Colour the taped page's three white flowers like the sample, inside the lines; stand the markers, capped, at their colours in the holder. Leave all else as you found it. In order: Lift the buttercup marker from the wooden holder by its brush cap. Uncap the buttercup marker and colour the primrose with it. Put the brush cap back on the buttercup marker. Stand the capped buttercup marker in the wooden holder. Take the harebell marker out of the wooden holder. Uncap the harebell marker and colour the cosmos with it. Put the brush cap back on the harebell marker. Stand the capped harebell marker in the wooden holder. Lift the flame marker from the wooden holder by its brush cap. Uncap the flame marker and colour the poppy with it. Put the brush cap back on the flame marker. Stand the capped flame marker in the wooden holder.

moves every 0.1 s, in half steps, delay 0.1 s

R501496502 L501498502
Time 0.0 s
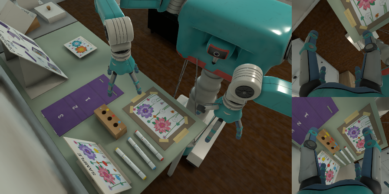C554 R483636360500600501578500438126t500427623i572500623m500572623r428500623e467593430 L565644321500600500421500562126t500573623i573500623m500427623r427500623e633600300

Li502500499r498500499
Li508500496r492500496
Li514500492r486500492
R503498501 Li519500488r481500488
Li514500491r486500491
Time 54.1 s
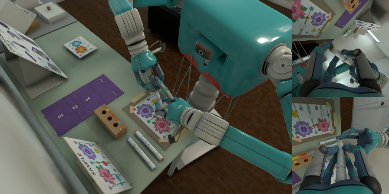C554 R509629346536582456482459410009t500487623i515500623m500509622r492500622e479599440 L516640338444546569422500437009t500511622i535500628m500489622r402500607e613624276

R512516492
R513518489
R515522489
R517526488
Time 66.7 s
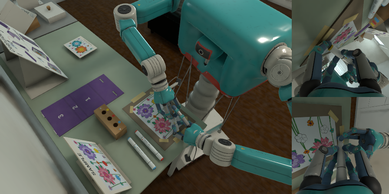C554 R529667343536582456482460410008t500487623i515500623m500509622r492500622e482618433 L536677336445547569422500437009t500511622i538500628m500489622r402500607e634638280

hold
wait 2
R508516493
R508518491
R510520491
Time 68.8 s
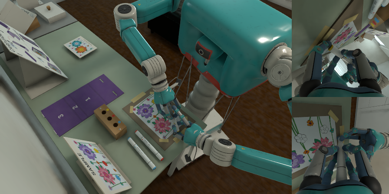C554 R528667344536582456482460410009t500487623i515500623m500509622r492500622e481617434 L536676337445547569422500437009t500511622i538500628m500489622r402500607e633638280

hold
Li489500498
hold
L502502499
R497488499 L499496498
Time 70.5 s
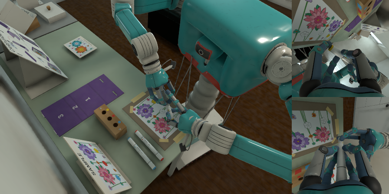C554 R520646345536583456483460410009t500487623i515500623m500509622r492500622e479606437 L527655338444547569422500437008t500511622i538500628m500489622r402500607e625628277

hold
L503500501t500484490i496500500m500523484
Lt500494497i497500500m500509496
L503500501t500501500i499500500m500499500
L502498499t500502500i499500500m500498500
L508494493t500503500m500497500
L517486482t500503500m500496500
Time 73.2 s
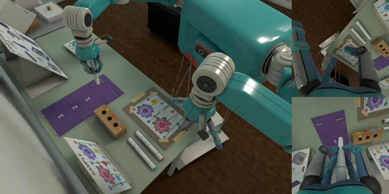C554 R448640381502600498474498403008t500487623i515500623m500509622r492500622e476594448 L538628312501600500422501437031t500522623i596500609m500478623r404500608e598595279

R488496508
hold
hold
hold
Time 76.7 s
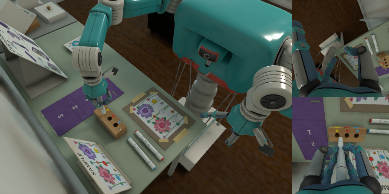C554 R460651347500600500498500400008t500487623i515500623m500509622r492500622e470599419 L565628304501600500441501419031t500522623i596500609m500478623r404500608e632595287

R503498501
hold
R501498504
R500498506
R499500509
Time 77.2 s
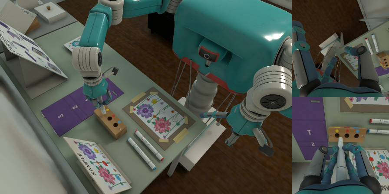C554 R460651348500600500498500400008t500487623i515500623m500509622r492500622e469599420 L565628304501600500441501419031t500522623i596500609m500478623r404500608e632595287

R498502513
R497504516
R498504513
R499502511
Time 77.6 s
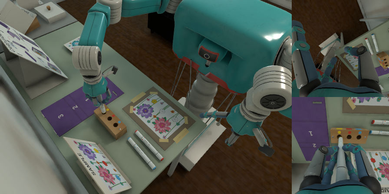C554 R460653350500600500498500400008t500487623i515500623m500509622r492500622e467600422 L565628304501600500441501419031t500522623i596500609m500478623r404500608e632595287

hold
R499498504
hold
hold
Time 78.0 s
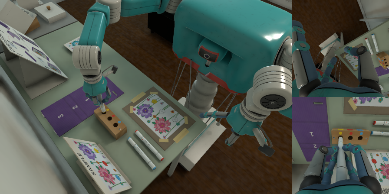C554 R459653351500600500498500400008t500487623i515500623m500509622r492500622e467600423 L565628304501600500441501419031t500522623i596500609m500478623r404500608e632595287

hold
R503498501
R503500501
R503504501
R500508500
R500508500
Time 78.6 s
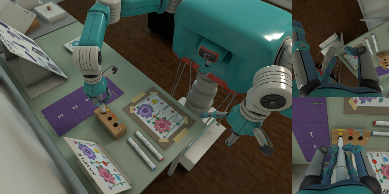C554 R459654351500600500498500400008t500487623i515500623m500509622r492500622e467601423 L565628304501600500441501419031t500522623i596500609m500478623r404500608e632595287

R501508502
R503508501
R503508501
R503508501
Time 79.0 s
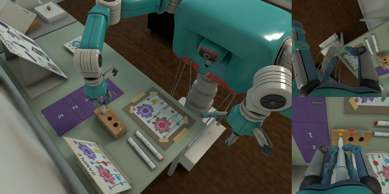C554 R459657351500600500498500400008t500487623i515500623m500509622r492500622e467602423 L565628304501600500441501419031t500522623i596500609m500478623r404500608e632595287

R501508502
R501508502
R501508502
R503508501
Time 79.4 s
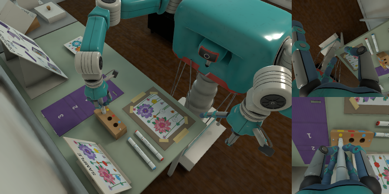C554 R459659351500600500498500400008t500487623i515500623m500509622r492500622e466604423 L565628304501600500441501419031t500522623i596500609m500478623r404500608e632595287

R503508501
R500508500
R500508500
R503508501
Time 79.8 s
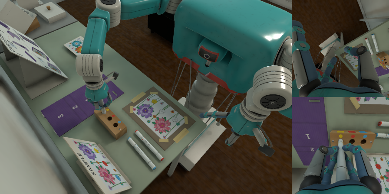C554 R459662351500600500498500400008t500487623i515500623m500509622r492500622e466605423 L565628304501600500441501419031t500522623i596500609m500478623r404500608e632595287

R503508501e501498502
R501508502
R501508502
R501510502
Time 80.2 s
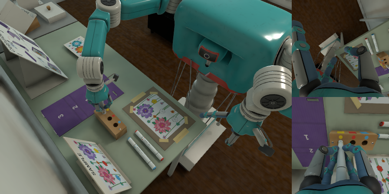C554 R459664351500600500498500400008t500487623i515500623m500509622r492500622e466605423 L565628304501600500441501419031t500522623i596500609m500478623r404500608e632595287

R503508501
R503508501
R503510501
R501496502
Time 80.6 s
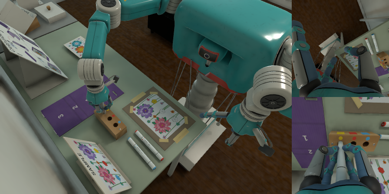C554 R459666351499600499498499400008t500487623i515500623m500509622r492500622e466606423 L566628304501600500441501419031t500522623i596500609m500478623r404500608e632595287

R500496500
hold
hold
hold
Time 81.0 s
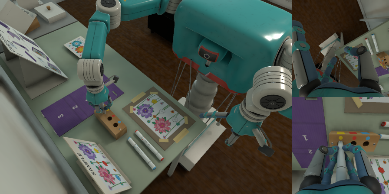C554 R459666351500600500498500400008t500487623i515500623m500509622r492500622e466606423 L565628304501600500441501419031t500522623i596500609m500478623r404500608e632595287

hold
Rt500517490i476500485m499477483r522500484 L490506501500502500500e490496501
R501496502t500505498i492500497m500492496r507500496 L473516502502504499500e480490502
R501496502t500499500i501500500m500501500r499500500 L446532503504506501500
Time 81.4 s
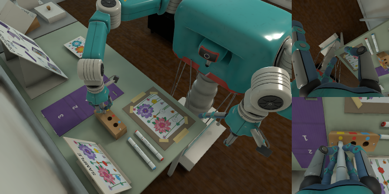C554 R459666351500600500498500400010t500487623i516500623m500510623r492500622e466606423 L563630304501600501440501420031t500522623i596500609m500478623r404500608e630594287

Rt500498500i502500500m500502500r498500500 L425546501504508501500
Rt500497499i503500499m500503499r497500499 L410558502506510500500
R501494502t500496499i503500499m500504499r495500499 L402562502506512500500
R501484502t500488499i512500499m500515500r484500500 L398564504506512500500
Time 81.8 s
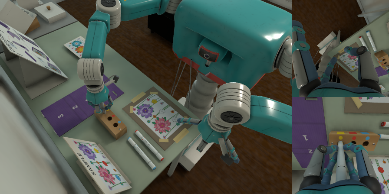C554 R459665351500600500498500400017t500483623i519500623m500513622r488500622e466606423 L544642303502600505434505425031t500522623i596500609m500478623r404500608e613601288

R502466499t500489500i511500500m500515501r484500501 L396564502506512500500
R502434499i507500501m500512501r487500501 L398564502507512502500
R501406502r493500501 L402562502507510502500
R502388506m500503500 L413556503505510503500
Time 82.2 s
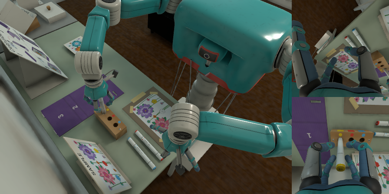C554 R459653351500600500498500400042t500472623i529500623m500527623r473500623e467600423 L521657303503599511428510431031t500522623i596500609m500478623r404500608e592609296

R506386513e508442504 L427544501503508501500
R517410545e490448541 L448530500503506501500
R527442584e470464583 L471516501
R533464607e464480604 L488504502
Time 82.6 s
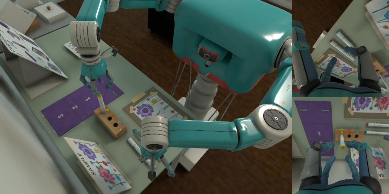C554 R462634361499600499498499400043t500472623i528500623m500528623r472500623e464589433 L509665303503599514425511435031t500522623i596500609m500478623r404500608e579613304

R537476614e471484606 L496498501
R537484614e481484609
R536486612
R533486601
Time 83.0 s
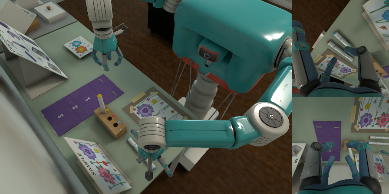C554 R469630385499600499498499400043t500472623i528500623m500528623r472500623e460586456 L509665303503599513425511435031t500522623i596500609m500478623r404500608e579613305

R527488584 L503496501
R518492557
R514494536
R507496517
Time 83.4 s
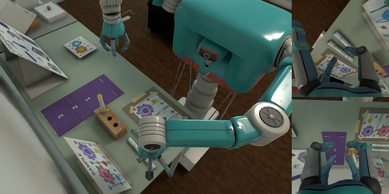C554 R473628398499600499498499400043t500472623i528500623m500528623r472500623e460585469 L509665303503599513425511435031t500522623i596500609m500478623r404500608e579613305

hold
hold
L501504502
L498516501
L496534501
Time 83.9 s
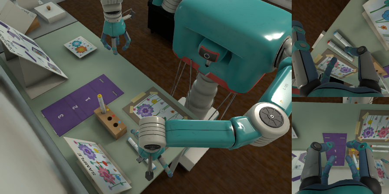C554 R474628399499600500498500400043t500472623i528500623m500528623r472500623e460585469 L509666303503599513425511435031t500522623i596500609m500478623r404500608e579614305

L496546499
L497552499
L498552501
L501540502
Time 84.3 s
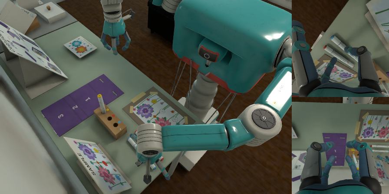C554 R474628399499600500498500400043t500472623i528500623m500528623r472500623e460585469 L508677303503599513425511435031t500522623i596500609m500478623r404500608e577620307

L501522502
L501508502
hold
hold
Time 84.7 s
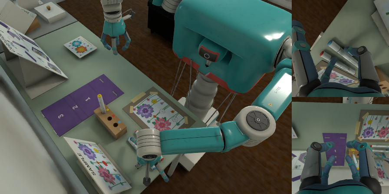C554 R474628399499600500498500400043t500472623i528500623m500528623r472500623e460585469 L507682303503599513425511435031t500522623i596500609m500478623r404500608e577621308

hold
L502500499
L502506499
L500510500500502500500
L501508502
L501508502
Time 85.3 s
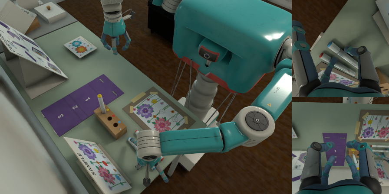C554 R474628399499600500498500400043t500472623i528500623m500528623r472500623e460585469 L507684303503599513425511435031t500522623i596500609m500478623r404500608e576623308

L503508501
L503508501t500501501
L503496501
hold
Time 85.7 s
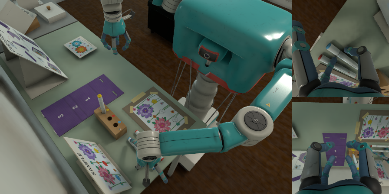C554 R474628399499600500498500400043t500472623i528500623m500528623r472500623e460585469 L507684303502599513424510435030t500521622i596500609m500478623r404500608e577623308

hold
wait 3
L501500502t500495500m500505500
L501502502
L503502501t500495500m500505500
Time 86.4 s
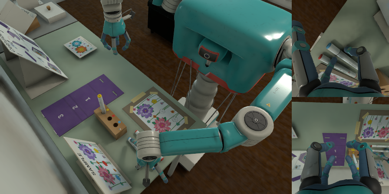C554 R474628399499600500498500400043t500472623i528500623m500528623r472500623e460585469 L507684303503599513424510435025t500519623i596500609m500481623r404500608e576623308

Lt500495500m500505500
Lt500496500m500505500
Lt500496500m500505500
Lt500496501m500506500
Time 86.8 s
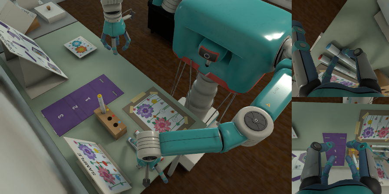C554 R474628399499600500498500400043t500472623i528500623m500528623r472500623e460585469 L507684303503599513424510435014t500514623i596500609m500486624r404500608e577623308

Lt500499501m500504500
Lt500496498i499500501m500508496r501500501
Lt500491494i495500504m500515490r503500502
Lt500487491m500520486r505500504
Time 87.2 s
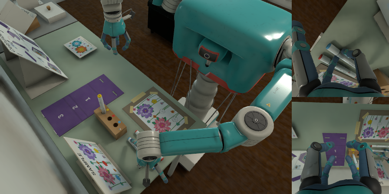C554 R474628399499600500498500400043t500472623i528500623m500528623r472500623e460585469 L507684303503599513424511435011t500513623i595500610m500488623r405500609e577623308

Li495500504m500518488r505500504
L501492502t500487493i495500504m500518490r505500504
L501482502i495500504r505500504
L504468507500502500500i494500504r506500504
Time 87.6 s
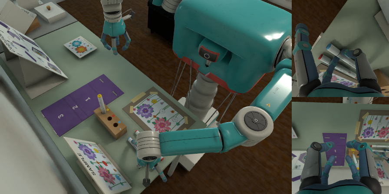C554 R474628399499600500498500400043t500472623i528500623m500528623r472500623e460585469 L507683303503599513424511435010t500512622i589500615m500489623r411500614e577622308

L512458519500506500500i494500504r506500504
L527462546500514500500i494500504r506500503
L542474571501522502500i494500503r506500503
L552486582502526499500
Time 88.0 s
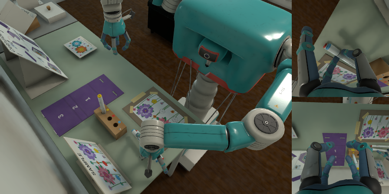C554 R474628399499600500498500400043t500472623i528500623m500528623r472500623e460585469 L513677312504599512418510443010t500512622i582500619m500488623r418500618e582619302

L551494580502526499500
L537510562502520499500i496500502r502500502
L523524539502512499500
L512526519r503500502
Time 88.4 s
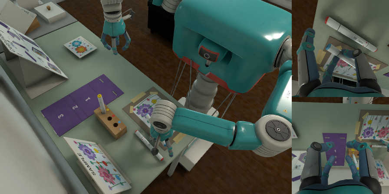C554 R474628399499600500498500400043t500472623i528500623m500528623r472500623e460585469 L520679325506599512411511456010t500512622i577500621m500488623r420500620e586621300

L504518507i498500501r505500502
L501512502
L500510500
L500506500
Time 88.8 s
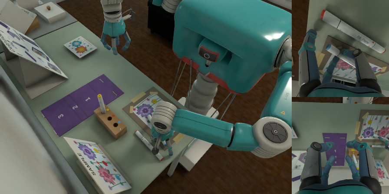C554 R474628399499600500498500400043t500472623i528500623m500528623r472500623e460585469 L521683326506599513411511457010t500512623i576500622m500489623r424500621e587623300

hold
hold
L501496502498500501500t500490494m500514492r501500501
Lt500496498m500505498
Lt500501500m500499500r501500500
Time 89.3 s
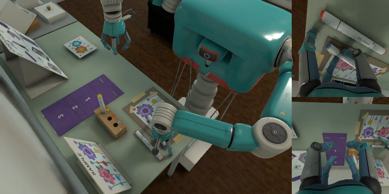C554 R474628399499600500498500400043t500472623i528500623m500528623r472500623e460585469 L521683326506599513411511457011t500512623i576500622m500488623r423500621e587623300

Lt500502500m500498500r500500499
Lt500503500m500497500
L501496502t500504500m500496500
L501486502t500507500i510500495m500491500r490500496
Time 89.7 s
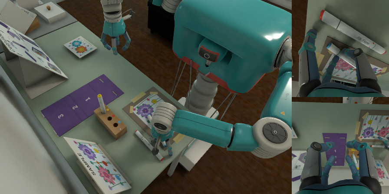C554 R474628399499600500498500400043t500472623i528500623m500528623r472500623e460585469 L521683326506599513411511457016t500515623i576500622m500486623r423500620e587623300

L499476509498500501500t500506500i512500494r486500493
L488472529492500501500i514500491
L477474554487502500500t500502500i512500491r490500493
L467482574484502501500r493500494
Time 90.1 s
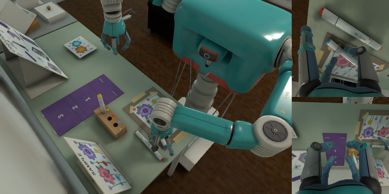C554 R474628399499600500498500400043t500472623i528500623m500528623r472500623e460585469 L519679330506599509411509456030t500522623i589500615m500478623r411500614e582620303

L465496581480500502500
L469506573482500502500i505500496r498500498
L475510559485500501500i504500496r497500497
L484514537492500501500
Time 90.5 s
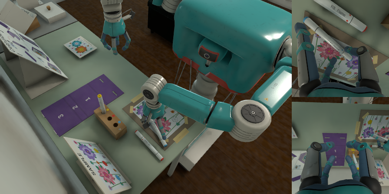C554 R474628399499600500498500400043t500472623i528500623m500528623r472500623e460585469 L510679346505600494410502456032t500522623i594500611m500477623r407500611e570619314

L494514519496502501500i503500497
L500508506i502500498
Li502500498
hold
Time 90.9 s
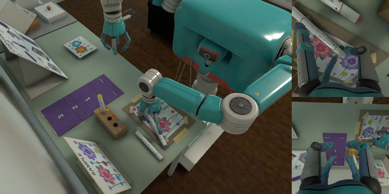C554 R474628399499600500498500400043t500472623i528500623m500528623r472500623e460585469 L509682349505600492410501457032t500522623i593500612m500477623r407500611e568620317

Li502500498
Li504500496
L503502501500498500500
L503506501
L503508501
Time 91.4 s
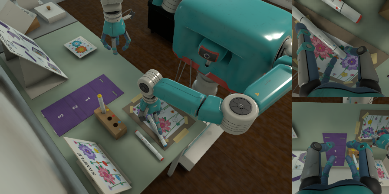C554 R474628399499600500498500400043t500472623i528500623m500528623r472500623e460585469 L510683349505600493410501456032t500522623i592500612m500477623r407500611e569620317

L501508502
L501508502
L501510502
L501498502
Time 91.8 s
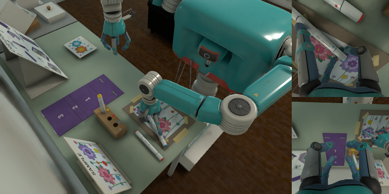C554 R474628399499600500498500400043t500472623i528500623m500528623r472500623e460585469 L510684349505600493410501456032t500522623i592500612m500477623r407500611e569621317

L503496501
hold
hold
hold
hold
